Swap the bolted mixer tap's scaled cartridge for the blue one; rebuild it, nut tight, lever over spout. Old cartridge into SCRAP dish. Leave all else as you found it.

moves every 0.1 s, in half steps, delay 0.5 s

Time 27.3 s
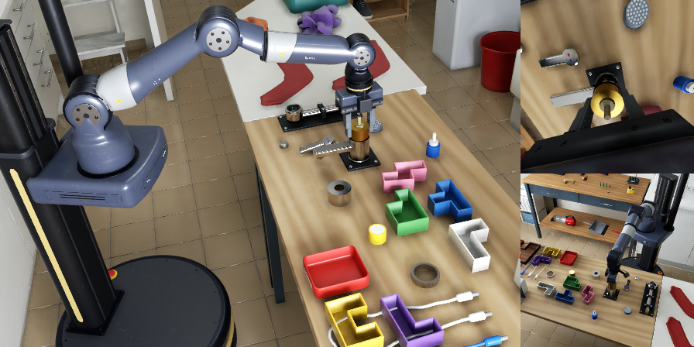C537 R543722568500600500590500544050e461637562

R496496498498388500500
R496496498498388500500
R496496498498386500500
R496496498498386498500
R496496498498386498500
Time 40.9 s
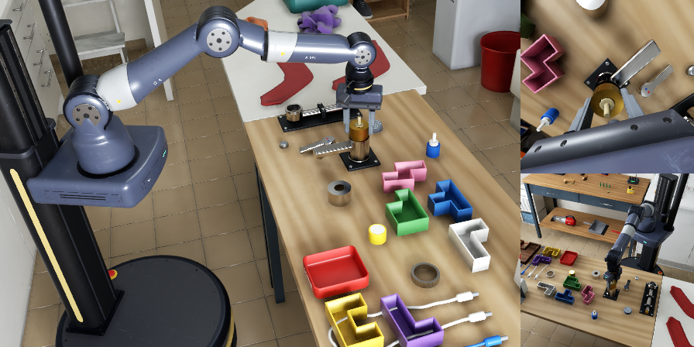C537 R543721569499600501400499507050e461638562

R496492498500400500500
R498496498500438500500
R500500498500478500500
R498498498
R498498498500500500500
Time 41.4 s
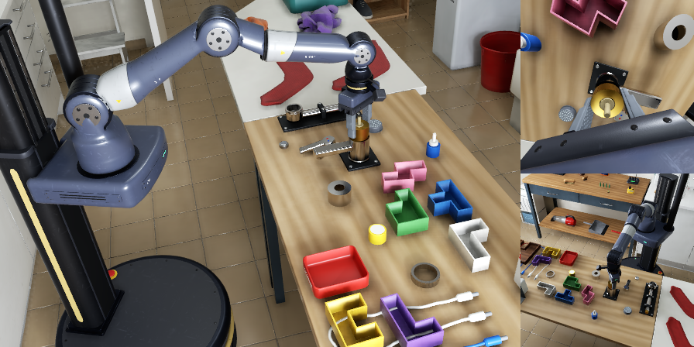C537 R543720568500600500452500412050e461637563

R498494498
R498484498
R498468500
R498448500500504500500
R496432500500510500500
R496432502500520500500
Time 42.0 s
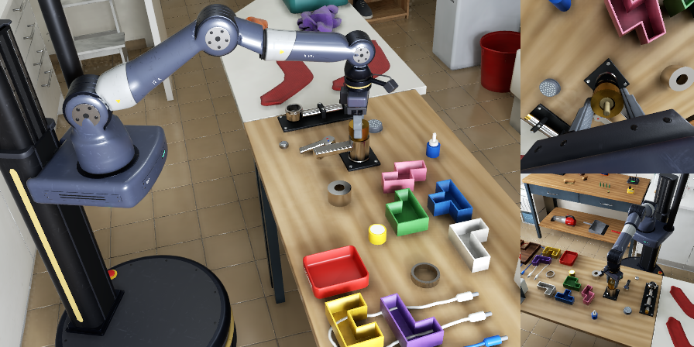C537 R543720568500600500478500402050e461637563

R494444506500530500500
R492466521500534500500
R487488535500536500500
R485506541500536500500
R485514539502536500500
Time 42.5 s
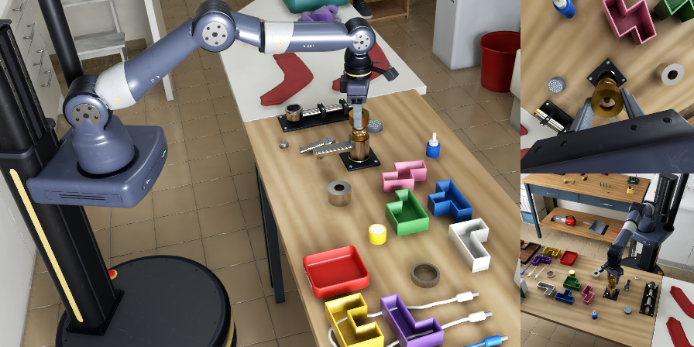C537 R543708569500600500473500404050e459632563

R485520537502536500500
R487526535500536498500
R487530533500536500500
R487530533500536500500
R488532529502536500500
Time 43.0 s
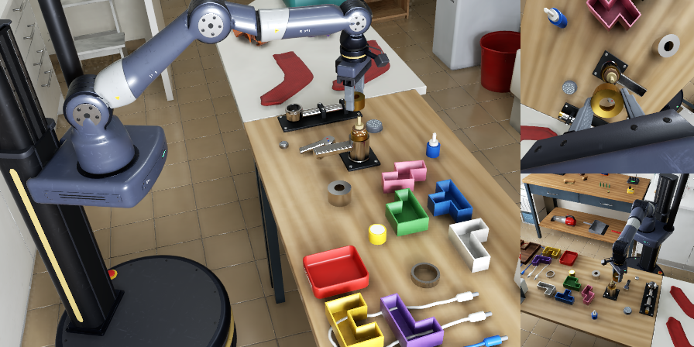C537 R540703577500600499443499418050e457629567

R488532529502536500500
R490534527500536500500
R490536527500536500500
R490538523500536498500
R492538521500536498500
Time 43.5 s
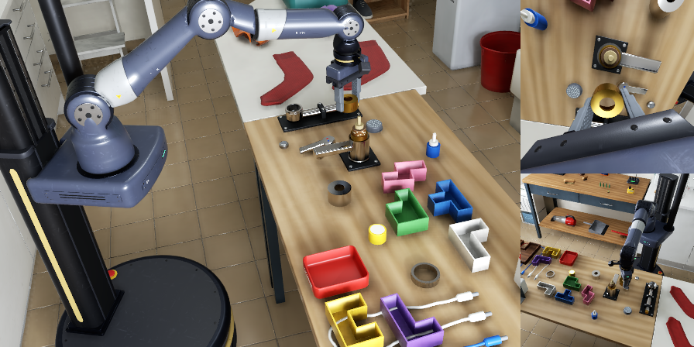C537 R537712586500600500419499442050e456630572

R493538519502536500500
R493542517502536500500
R493548515500536500500
R493550513500534500500
R495550508500524500500
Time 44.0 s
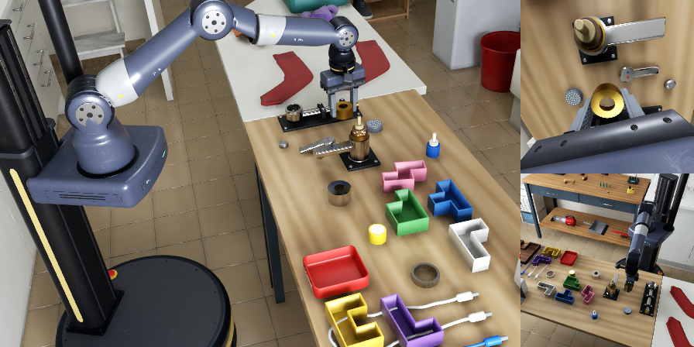C537 R535722594500600500404500473050e457633576

R496544504500514500500
R498534500
R500520500
R498508498
hold
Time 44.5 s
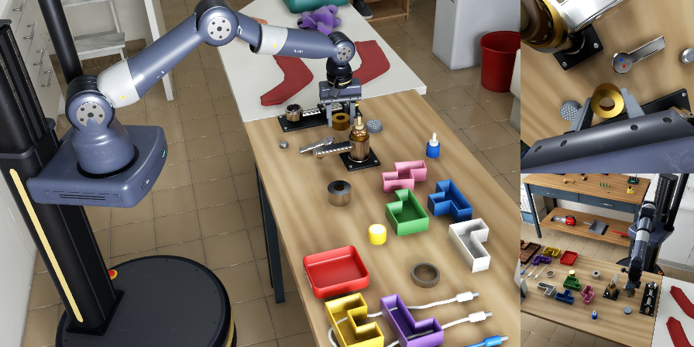C537 R533735598500600500400500505050e460640578

hold
R498502498500500500522
hold
hold
hold
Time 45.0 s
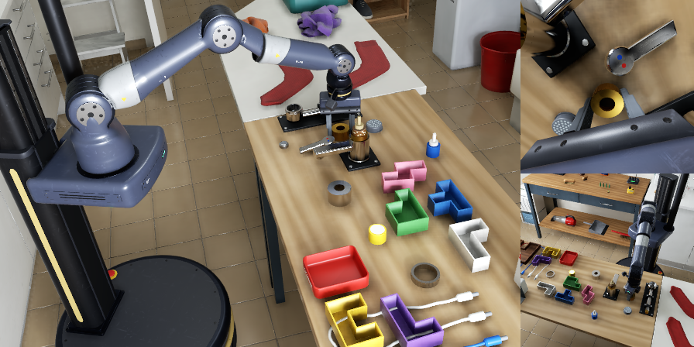C537 R533742598499600500400499509050e461643579

hold
hold
R498490498
R498474498
R498458498500496496500
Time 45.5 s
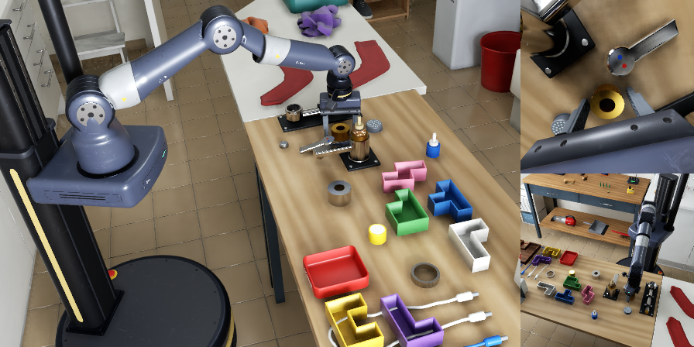C537 R533742598499600499400499509072e461644579

R500444494499488490500
R503442490495478484500
R505450484490468481500
R507460481488462479486
R508462479486460477500
